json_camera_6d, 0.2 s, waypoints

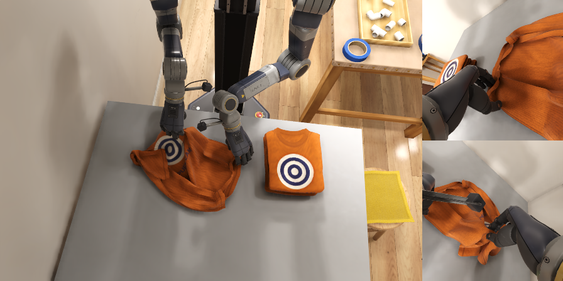R -106 -31 1083, 1 38 92, -13 92 -38, 0, tips 15 37 125, 21 51 126, 5 52 126, -12 47 122, -27 49 109. L 87 53 1162, 1 39 92, -46 -82 35, 46, tips 15 -16 124, 21 -77 125, 4 -77 125, -13 -78 121, -28 -79 109. Base. Camera 1890, -1 -39 -92
{"right": {"position": [-0.106, -0.031, 1.083], "rotation": [0.991, 0.116, -0.063, -0.132, 0.916, -0.378], "gripper": 0.000, "thumb": [0.015, 0.037, 0.125], "index": [0.021, 0.051, 0.126], "middle": [0.005, 0.052, 0.126], "ring": [-0.012, 0.047, 0.122], "little": [-0.027, 0.049, 0.109]}, "left": {"position": [0.087, 0.053, 1.162], "rotation": [-0.889, 0.426, -0.169, -0.458, -0.818, 0.347], "gripper": 0.046, "thumb": [0.015, -0.016, 0.124], "index": [0.021, -0.077, 0.125], "middle": [0.004, -0.077, 0.125], "ring": [-0.013, -0.078, 0.121], "little": [-0.028, -0.079, 0.109]}, "base": [0.000, 0.000, 0.000]}

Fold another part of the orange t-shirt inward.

{"right": {"position": [-0.106, -0.031, 1.083], "rotation": [0.991, 0.116, -0.063, -0.132, 0.916, -0.378], "gripper": 0.000, "thumb": [0.022, 0.082, 0.097], "index": [0.018, 0.024, 0.111], "middle": [0.005, 0.038, 0.118], "ring": [-0.012, 0.048, 0.122], "little": [-0.027, 0.050, 0.109]}, "left": {"position": [0.086, 0.054, 1.163], "rotation": [-0.889, 0.425, -0.169, -0.457, -0.819, 0.347], "gripper": 0.046, "thumb": [0.015, -0.015, 0.125], "index": [0.021, -0.076, 0.125], "middle": [0.004, -0.077, 0.125], "ring": [-0.013, -0.078, 0.121], "little": [-0.028, -0.079, 0.109]}, "base": [0.000, 0.000, 0.000]}
